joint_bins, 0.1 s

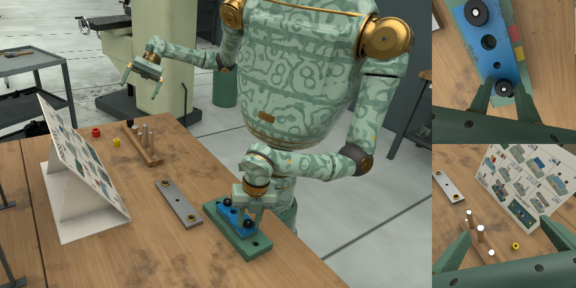R joints -32 23 55 114 -118 89 -111, 272 -483 238, 74 35 -57, 62 -70 37, 110. L joints 16 11 -33 95 62 -127 123, 372 132 69, -1 0 -100, -69 72 1, 35. Torso joints 511. Base. Camera 935 440 699, -67 -53 -52, -66 75 8

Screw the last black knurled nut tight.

128 128 128 128 128 128 128 255 130 134 121 130 132 133 105 52 128 128 128 128
